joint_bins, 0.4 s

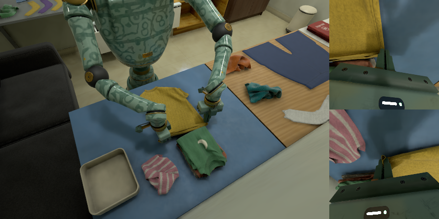R joints 53 12 -52 60 70 -95 -26, 570 -115 33, 14 9 -99, -99 2 -14, 3. L joints 66 20 -82 63 84 -79 52, 570 134 31, 17 -6 -98, 27 96 -1, 2. Torso joints 382. Base. Camera 843 -261 746, -49 27 -83, 45 89 2

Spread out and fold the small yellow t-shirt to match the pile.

128 127 128 125 127 130 126 46 127 129 127 129 127 128 129 46 128 128 128 128
